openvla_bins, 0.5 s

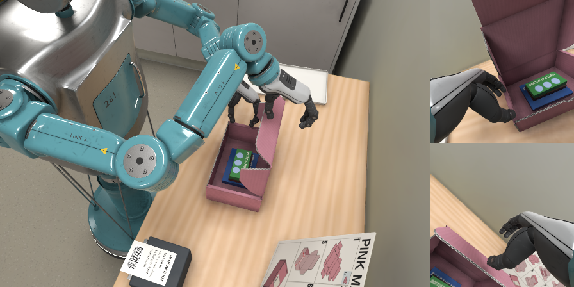R 165 -60 722, 5 60 80, 96 19 -21, 59, tips 15 10 124, 21 84 125, 4 84 125. L 85 -72 981, -9 84 54, -98 -17 10, 45, tips 15 -17 125, 22 -77 125, 4 -77 125. Base. Camera 848, 0 -58 -81

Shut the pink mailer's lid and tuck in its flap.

78 136 163 131 118 134 158 128 128 128 128 128 128 128 128 128 128 128 128 128 128 128 123 128 128 128 128 128 128 128 128 128 128 128 128
